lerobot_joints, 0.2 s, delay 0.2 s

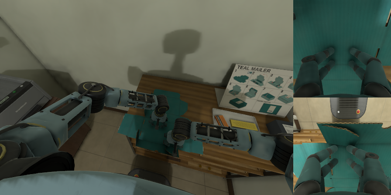R joints 59 34 -101 112 52 -74 -5, 332 -81 894, 4 0 -100, 0 100 0, 19, tips 18 -18 131, 19 18 130, -19 18 131, -19 -18 131. L joints 66 13 -104 76 71 -67 -20, 436 18 878, 0 0 -100, 1 100 0, 35, tips 18 25 131, 19 -26 131, -19 -26 131, -19 25 131. Torso joints 852. Base. Camera 123 17 1545, 59 14 -79, 23 -97 0
{"right_j1.pos": 58.9, "right_j2.pos": 34.4, "right_j3.pos": -101.2, "right_j4.pos": 111.6, "right_j5.pos": 52.0, "right_j6.pos": -74.3, "right_j7.pos": -4.6, "right_grip.pos": 17, "right_thumb_x.pos": 18.4, "right_thumb_y.pos": -17.9, "right_thumb_z.pos": 131.1, "right_index_x.pos": 18.6, "right_index_y.pos": 17.7, "right_index_z.pos": 130.4, "right_middle_x.pos": -18.6, "right_middle_y.pos": 18.3, "right_middle_z.pos": 131.0, "right_ring_x.pos": -18.6, "right_ring_y.pos": -18.0, "right_ring_z.pos": 130.6, "left_j1.pos": 66.4, "left_j2.pos": 12.6, "left_j3.pos": -103.9, "left_j4.pos": 76.0, "left_j5.pos": 70.7, "left_j6.pos": -67.1, "left_j7.pos": -20.1, "left_grip.pos": 31, "left_thumb_x.pos": 18.4, "left_thumb_y.pos": 25.0, "left_thumb_z.pos": 131.0, "left_index_x.pos": 18.6, "left_index_y.pos": -26.0, "left_index_z.pos": 131.0, "left_middle_x.pos": -18.6, "left_middle_y.pos": -25.9, "left_middle_z.pos": 131.0, "left_ring_x.pos": -18.6, "left_ring_y.pos": 24.8, "left_ring_z.pos": 131.0, "t1.pos": 851.9, "forward.pos": 0.0, "left.pos": 0.0, "turn_left.pos": 0.0}

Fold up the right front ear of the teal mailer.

{"right_j1.pos": 63.1, "right_j2.pos": 37.2, "right_j3.pos": -98.3, "right_j4.pos": 123.8, "right_j5.pos": 52.7, "right_j6.pos": -82.2, "right_j7.pos": 1.0, "right_grip.pos": 19, "right_thumb_x.pos": 18.4, "right_thumb_y.pos": -17.6, "right_thumb_z.pos": 131.3, "right_index_x.pos": 18.6, "right_index_y.pos": 18.7, "right_index_z.pos": 131.5, "right_middle_x.pos": -18.6, "right_middle_y.pos": 18.9, "right_middle_z.pos": 131.1, "right_ring_x.pos": -18.6, "right_ring_y.pos": -18.3, "right_ring_z.pos": 130.7, "left_j1.pos": 65.5, "left_j2.pos": 12.1, "left_j3.pos": -104.0, "left_j4.pos": 74.2, "left_j5.pos": 70.8, "left_j6.pos": -65.9, "left_j7.pos": -21.1, "left_grip.pos": 38, "left_thumb_x.pos": 18.4, "left_thumb_y.pos": 28.0, "left_thumb_z.pos": 132.0, "left_index_x.pos": 18.6, "left_index_y.pos": -29.8, "left_index_z.pos": 132.0, "left_middle_x.pos": -18.6, "left_middle_y.pos": -29.1, "left_middle_z.pos": 132.0, "left_ring_x.pos": -18.6, "left_ring_y.pos": 25.3, "left_ring_z.pos": 131.9, "t1.pos": 850.9, "forward.pos": -0.1, "left.pos": 0.0, "turn_left.pos": 0.0}
